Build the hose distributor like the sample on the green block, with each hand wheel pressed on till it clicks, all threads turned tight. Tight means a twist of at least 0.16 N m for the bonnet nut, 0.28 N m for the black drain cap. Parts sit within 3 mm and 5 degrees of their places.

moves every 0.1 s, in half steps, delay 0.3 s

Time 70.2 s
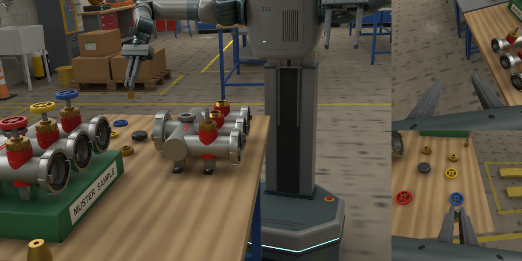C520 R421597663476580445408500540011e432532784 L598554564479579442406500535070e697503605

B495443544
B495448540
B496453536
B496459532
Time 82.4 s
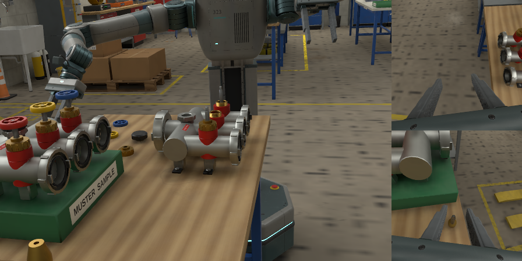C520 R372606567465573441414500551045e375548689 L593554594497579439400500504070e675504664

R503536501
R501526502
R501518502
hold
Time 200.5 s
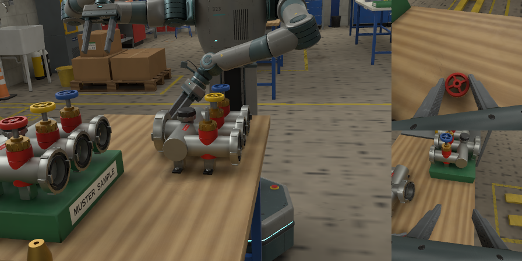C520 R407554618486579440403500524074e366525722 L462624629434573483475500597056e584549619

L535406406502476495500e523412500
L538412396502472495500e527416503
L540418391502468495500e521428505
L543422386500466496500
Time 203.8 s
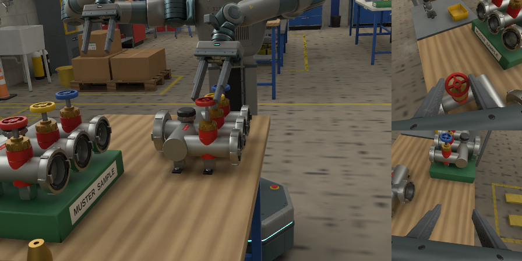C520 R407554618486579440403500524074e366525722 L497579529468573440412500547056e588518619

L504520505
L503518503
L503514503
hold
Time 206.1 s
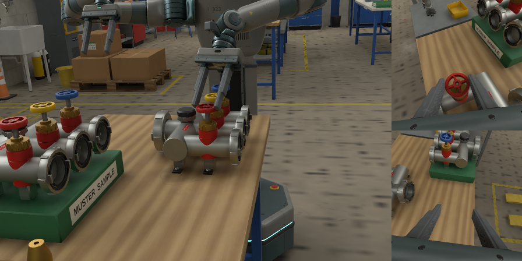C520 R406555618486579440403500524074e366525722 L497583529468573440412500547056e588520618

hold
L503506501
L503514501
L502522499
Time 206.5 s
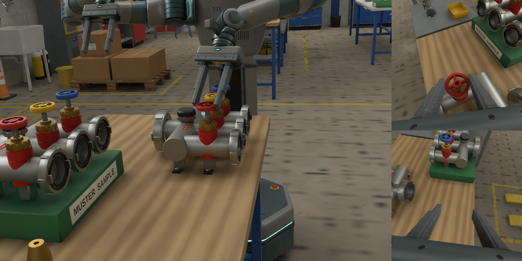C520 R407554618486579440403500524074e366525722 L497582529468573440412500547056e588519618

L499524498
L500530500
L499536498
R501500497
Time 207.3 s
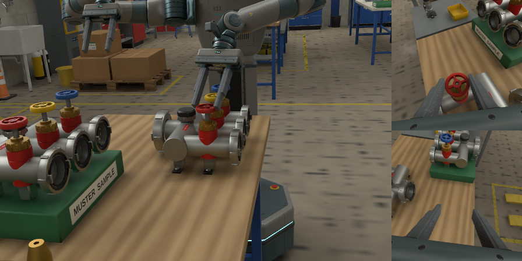C520 R407554619486579440403500524074e366525722 L497584529467572438412500547056e588521618

L503520501
L503510503
L504500505
L504494505
L505488507
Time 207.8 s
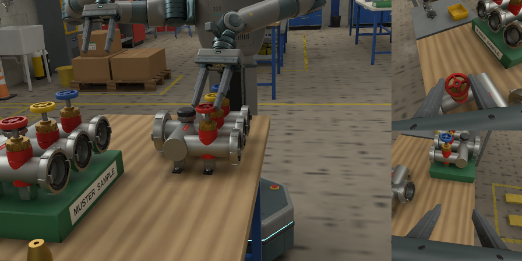C520 R407554618486579440403500524074e366525722 L497584529467572439412500547056e588521618

hold
hold
hold
hold
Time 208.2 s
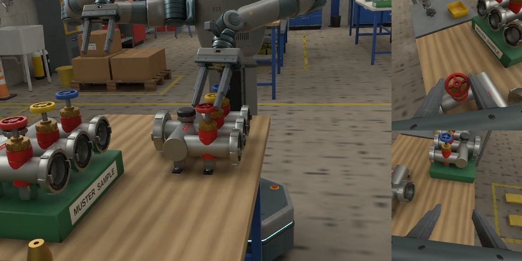C520 R406554618486579440403500524074e366525722 L497583529468573440412500547056e588520618

hold
L503502501
L503506501
L503506503
L501504504500500500512
hold
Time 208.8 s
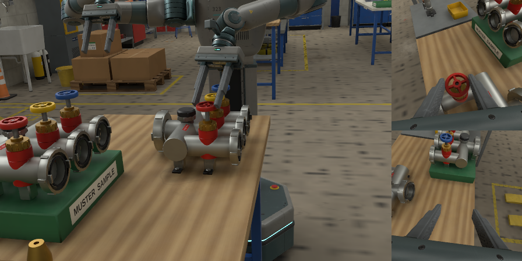C520 R407554618486579440403500524074e366525722 L497583529468573440412500547056e588520618

hold
hold
L503496503
L503488503
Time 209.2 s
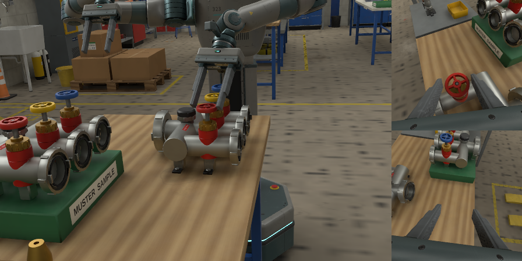C520 R407554618486579440403500524074e366525722 L497584530468573440412500547068e588520618

L503478501
L503474501
L502474499
hold
hold
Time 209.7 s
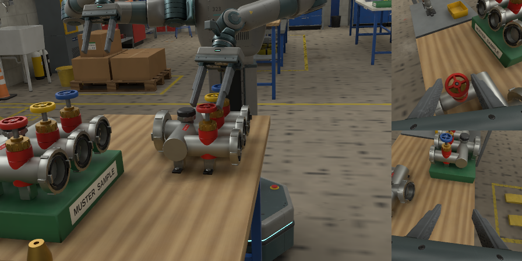C520 R407554618486579440403500524074e366525722 L497583530468573440412500547068e588520618

hold
hold
L501496504498500501472
hold
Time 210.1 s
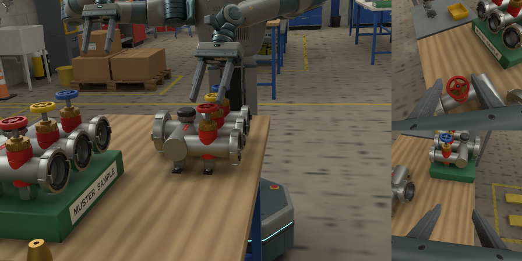C520 R407554618486579440403500524074e366525722 L497580529468573440412500547068e588518619

hold
L503498503
L503502501
L503510501
L503516501
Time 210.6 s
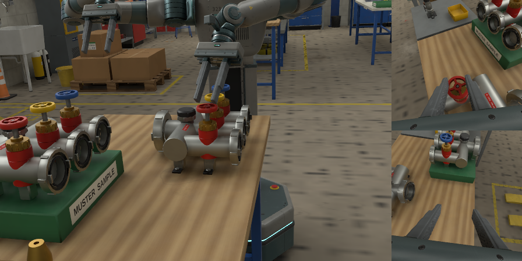C520 R407554618486579440403500524074e366525722 L497579529468573440412500547040e588518619

L503518501
L500518500
L502524499
L502528499
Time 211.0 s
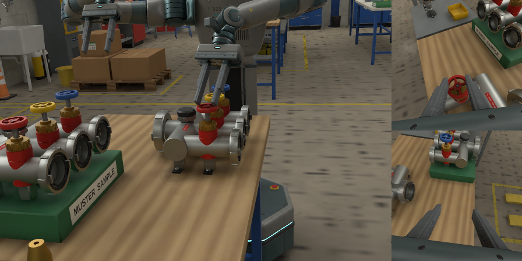C520 R407554618486579440403500524074e366525722 L497581529468573440412500547040e588519618

L501534497e485516499
L501536497
hold
L502536499506498498500
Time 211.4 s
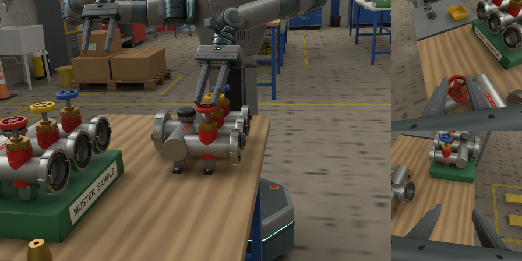C520 R407554619486579440403500524074e366525722 L497581529467572438412500547040e588520618

hold
hold
hold
L507522506
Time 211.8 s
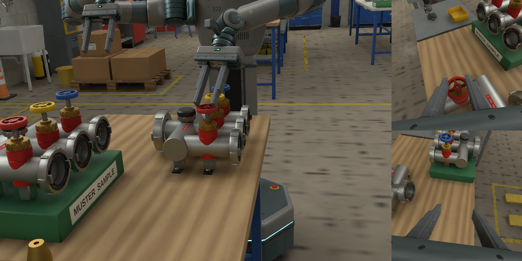C520 R407554618486579440403500524074e366525722 L496582528467571438412500547040e587520618

L507508508
L507498508
L507488508
L507486508
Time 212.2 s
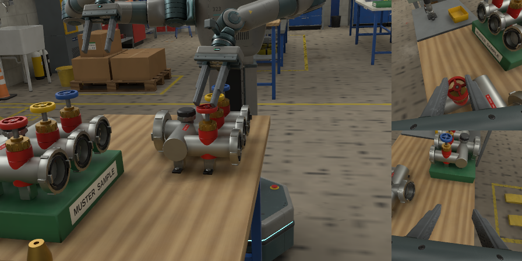C520 R407554618486579440403500524074e366525722 L496582529467571438412500547040e587520618

L505486507502500499530
hold
hold
hold
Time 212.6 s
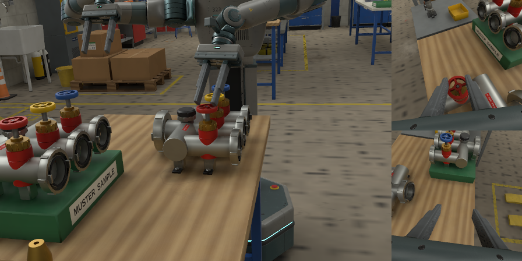C520 R407554618486579440403500524074e366525722 L497581529468573440412500547040e588519619

L503502503
L503508503
L504514505
L504518505
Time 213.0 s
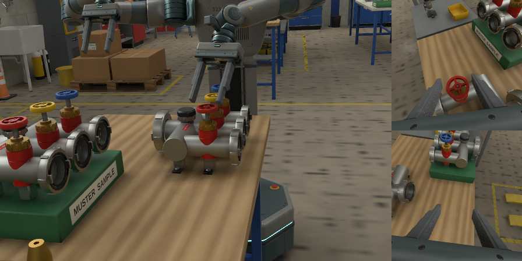C520 R407554618486579440403500524074e366525722 L497580529468573440412500547070e588518619

L504518505
L503512503
hold
hold
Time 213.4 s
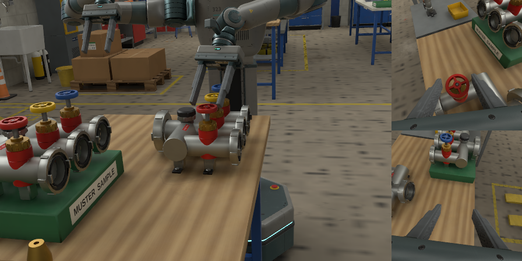C520 R407554618486579440403500524074e366525722 L497583530468573440412500547070e588519618

L503498503500500500460
L503498503500500500460
L503498501500500500460
L503498501500500500490
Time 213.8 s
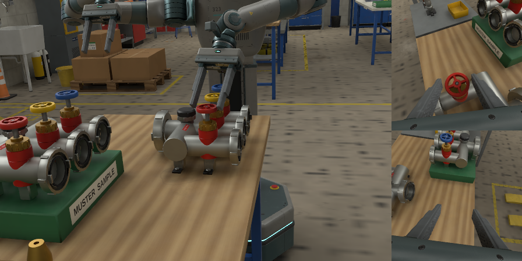C520 R407554618486579440403500524074e366525722 L497584530468573440412500547064e588520618

L503498501500500500490
L503498503500500500490
hold
hold
hold
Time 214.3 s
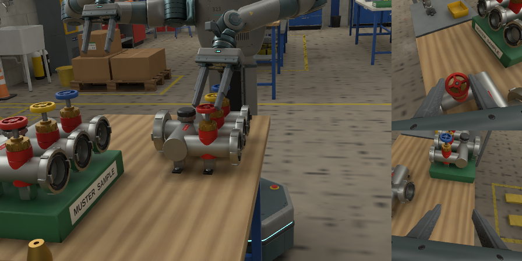C520 R407554618486579440403500524074e366525722 L497584530468573440412500547056e588520618

hold
L503494503
L503490503
L503488501
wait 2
L501494504
hold
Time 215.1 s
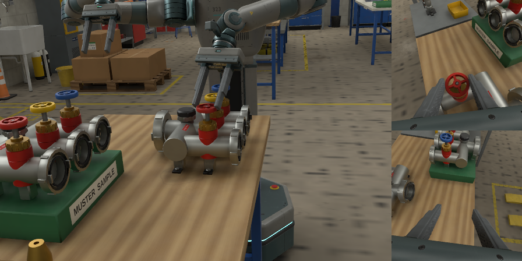C520 R407554618486579440403500524074e366525722 L497583530468574440412500547056e588520618

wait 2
L503502503
L503506503498500501500
L503506503
L503502503498500501518
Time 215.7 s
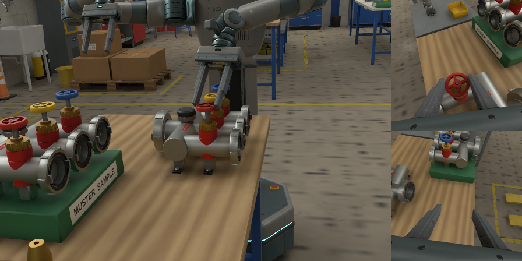C520 R407554618486579440403500524074e366525722 L497583529468574440412500547056e588520618

L503500503500500500500
hold
hold
hold
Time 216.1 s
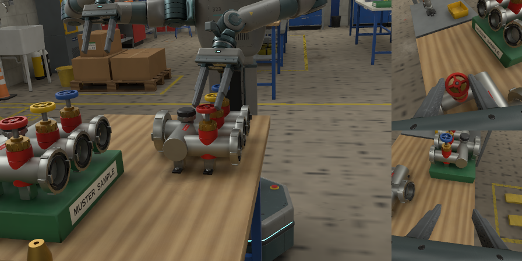C520 R407554618486579440403500524074e366525722 L497584530468573440412500547056e589520618

hold
L501482504
L503462501
L503432490
L506412476500500500511e479466506
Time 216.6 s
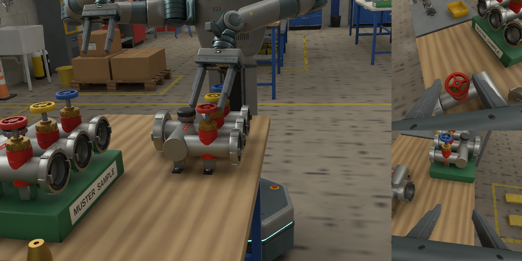C520 R407554618486579440403500524074e366525722 L497584530468573440412500547074e588521618

L508402459e467468508
L512404446
L512414442
L513430448
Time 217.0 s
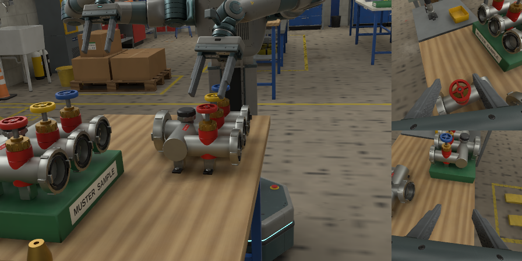C520 R407554618486579440403500524074e366525722 L498574527468573440412500547085e588517619

L511448460
L509462473
L506476487
hold
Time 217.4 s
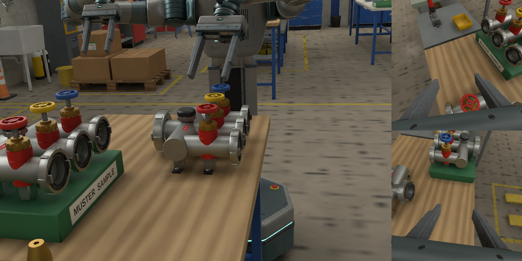C520 R407554618486579440403500524074e366525722 L499560517468574440412500547085e581513620

hold
hold
L503498503
hold
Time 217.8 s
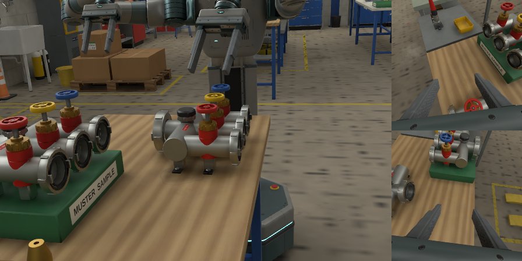C520 R407554618486579440403500524074e366525722 L500556515468574440412500547085e576513621

hold
hold
hold
hold
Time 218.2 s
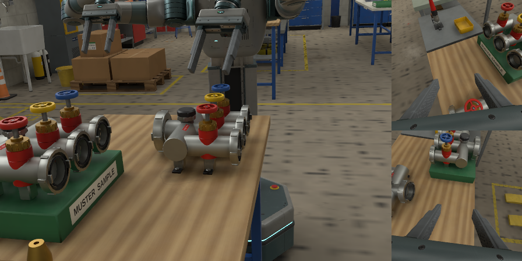C520 R407554618486579440403500524074e366525722 L500556515468573440412500547085e576513621

hold
hold
hold
hold
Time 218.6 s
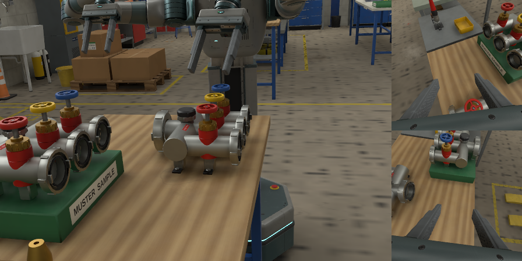C520 R407554618486579440403500524074e366525722 L500556515468573440412500547085e576513621

done
